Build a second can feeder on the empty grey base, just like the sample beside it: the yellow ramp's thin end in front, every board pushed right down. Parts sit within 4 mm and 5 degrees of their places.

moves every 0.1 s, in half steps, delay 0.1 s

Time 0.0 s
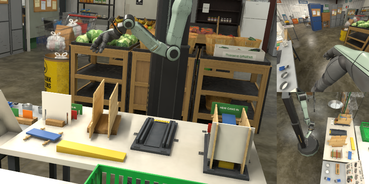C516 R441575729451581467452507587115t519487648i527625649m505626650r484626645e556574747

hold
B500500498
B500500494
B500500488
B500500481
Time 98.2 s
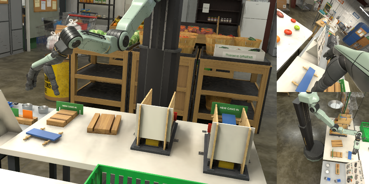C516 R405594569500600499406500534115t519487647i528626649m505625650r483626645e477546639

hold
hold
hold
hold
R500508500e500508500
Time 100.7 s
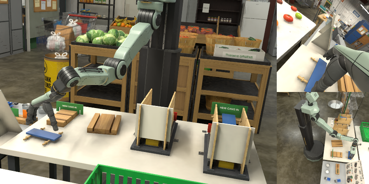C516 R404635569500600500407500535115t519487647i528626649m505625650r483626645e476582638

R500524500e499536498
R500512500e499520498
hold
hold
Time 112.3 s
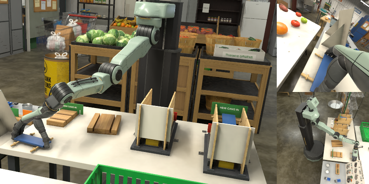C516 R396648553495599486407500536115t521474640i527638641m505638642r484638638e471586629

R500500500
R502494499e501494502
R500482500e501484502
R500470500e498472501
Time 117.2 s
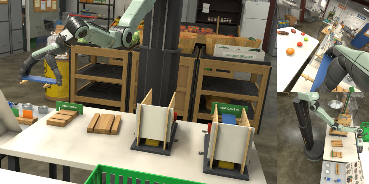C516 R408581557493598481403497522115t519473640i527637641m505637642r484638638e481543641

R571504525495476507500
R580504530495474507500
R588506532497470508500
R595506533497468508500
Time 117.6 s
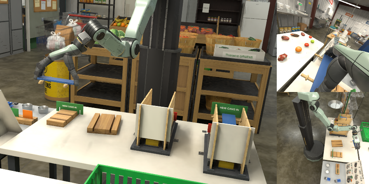C516 R424582563491596475400491504115t520473640i527637642m505637642r484638638e492559654

R599506533497466508500t499528508
R598506531499464507500
R598506531503464505500
R598506531504466504500
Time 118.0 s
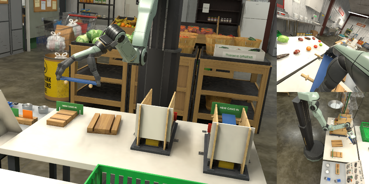C516 R445583570491595471404484479115t520473640i527637642m505637642r484638638e503571671

R599506529504464504500
R597506530504464503500
R597506530505464502500i500483506m501487504
R597506528509464500500
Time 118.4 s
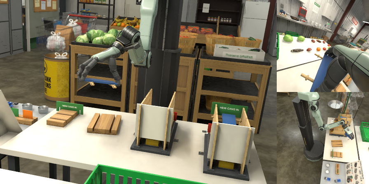C516 R467584577494596472414481453115t520473640i527637642m505637642r484638638e511576686

R596506526511464499500
R597506523510466497500t499526507i499484505
R597506523510466497500t499524507i499485505r499497501
R594506522512466496500t499523507
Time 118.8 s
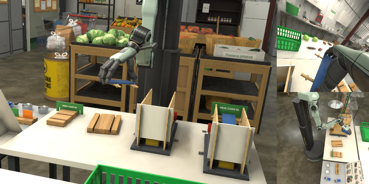C516 R489585583500597477429483431115t520473640i527638642m506637643r484638638e514578695

R594506522514466493500t498522507i500486505m500488502
R593508521516466492500r500497501
R589510518516466492500
R587510517517468489500
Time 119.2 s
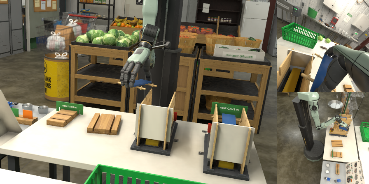C516 R510586589507599487449492414115t520473640i527638642m505637643r484638638e516579697

R579508514517472489500
R571506512517474489500
R558510509515478490500
R545516505512484492500t498521507
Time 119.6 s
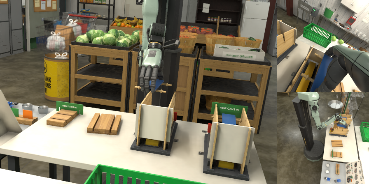C516 R528588593515599501469506405115t520473640i527638642m505637643r484638638e518578694

R530518503508488494500i500487505
R517520503506494495500r501497501
R507516501503498496500i500487504
hold
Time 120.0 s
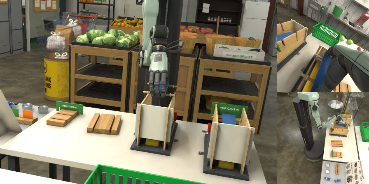C516 R535592595518598510479513403115t519473640i527638642m505637643r484638638e518578692

hold
hold
R500502500t500524508i499486505r500496502
R500508500
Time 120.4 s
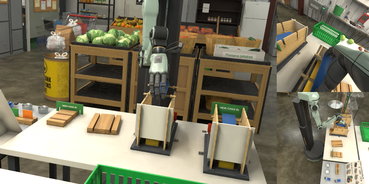C516 R536593595519598510479514403115t519473640i527637641m506637643r484638638e518578693

R499510498499500503500t500525508
R497510499r500496502
R498510501
R498510501
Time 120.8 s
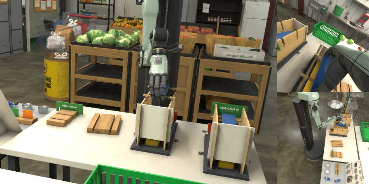C516 R535595595518598510479513403115t519473640i527637642m505637643r484637638e518578694

R500510500
R500512500
R500512500
R500510500
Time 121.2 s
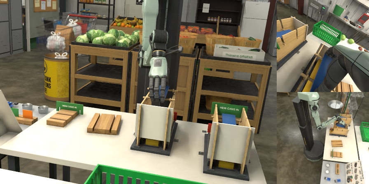C516 R535597595518598510479513403115t520473640i527637642m505637643r484637639e518578695

R500510500
R500512500
R500512500501500502500
R500510500
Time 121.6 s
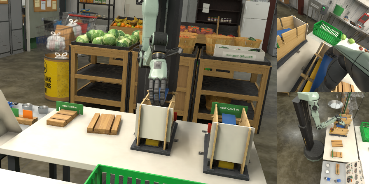C516 R535600595518598509479513403115t519473640i527637642m505637643r484637639e518578696

R500510500500500500500
R498510501
R498508501
hold
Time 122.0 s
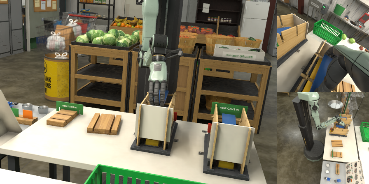C516 R535602595517598510479513403115t519473640i527637642m505637643r484637639e518578697

hold
R501500502
R501510502
R500524500
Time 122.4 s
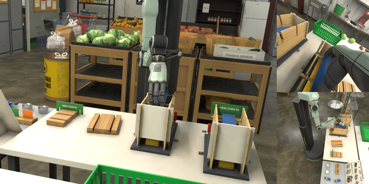C516 R535603595517598510479513403115t519473640i527637642m505637643r484637639e518579697

R500534500
R500538500t499524507i500487504r501496502
R500534500
R500526500
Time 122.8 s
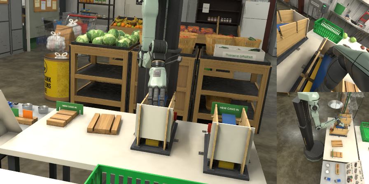C516 R535610595517598510479514403115t519473640i527637642m505637643r484637639e517579700

R500518500t499525508r500494502
R500514500
R500508500t499526508i500486505m500487503
hold
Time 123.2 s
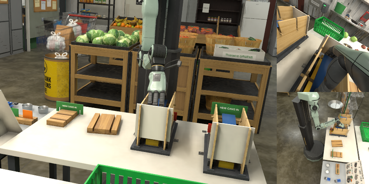C516 R535614595517598510479514403115t520473640i527637641m505637643r484637639e517579701

hold
Rt500514505i500493502m500494501r500498501
Rt499500500i500500499m500500499r500501500
R501504502t499499500i500501500m500501500
R500502500t498499499i500501500m500500499r500500499
Rt502499499m500500499r500500499
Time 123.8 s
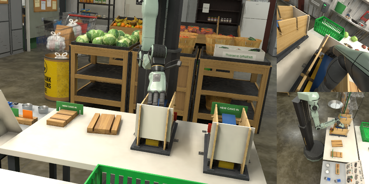C516 R535614595517598510479514403115t521472640i527639640m505639642r484639639e517579701

R500498500t500499499i500500499m500501499r500501499
R500488500t499495496i500504495m500505496r500505496
R500480500t496491492i500509491m500509492r500509493
R500470500t499493494i500509493m500509493r500508493
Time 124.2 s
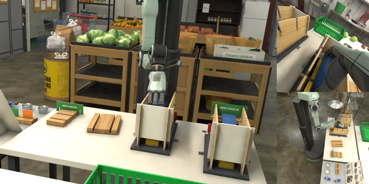C516 R535613595517598510479514403115t521469638i527640639m505641641r484640637e517579701

R500464500t500498497i500505497m500505496r500506495
R500456500
R500448500
R500450500
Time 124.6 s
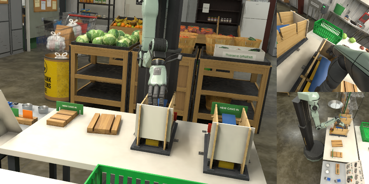C516 R535605595517598509479513403115t519463632i527649632m505649634r484649629e517579698

R500458500
R500468500
R500478500
R500490500
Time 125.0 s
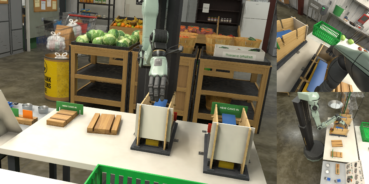C516 R535596595517598509479513403115t519463632i527648633m505649634r484649629e518578694

hold
hold
R487498502496498502500t500501502i500498501m500498501r500498502
R471496505490498503500t500506505i500495505m500495505r500495505
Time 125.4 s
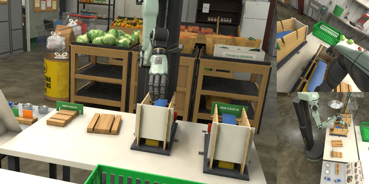C516 R535594595517598510479513403115t519463632i527648633m505649634r484649629e518578693

R454494512483498506500t500509506i500492507m500492507r500491507
R438494515479496511500t500511507i500490508m500490508r500490508
R419496518475496512500i500489508m500489508r500489507
R406498518473494513500t500505503i500489507m500489507r500489507
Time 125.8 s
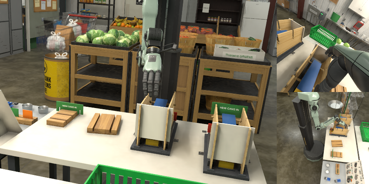C516 R525593596512599498481501402115t519472639i527640640m505641641r484641637e516579702

R400500519473494513500t500502501i500489506m500489506r500489506
R397502518476494514500t500503502i500489505m500489504r500489504
R396504516479494517500t500505503i500489503m500489502r500489502
R398506515484494517500t500508505i500490502m500489501r500490501
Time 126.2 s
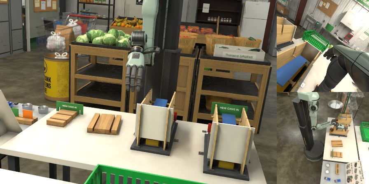C516 R503593599503598479487480403115t519478643i527627648m505626649r484626645e517579717

R399508517487492518500t500510504i500492500m500490500r500490500
R399512521491492518500t500511503i500492500m500490500r500490500
R400518532494494519500t500511502i500491500m500489500r500490500
R404522541494494519500t500510501i500490500m500489500r500490500
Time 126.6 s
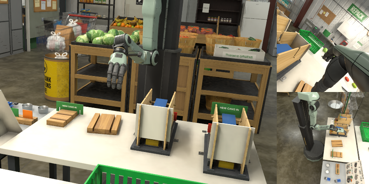C516 R480594603493595469497468405105t519489648i527614650m505613650r484613645e521579719

R410528549496496518500t500510500i500490500m500489500r500489500
R415532554500498518500t500511500i500490500m500490500r500489500
R419536558502500517500t500511500i500490500m500489500r500489500
R424540563504500516500t500511500i500489500m500489500r500489500
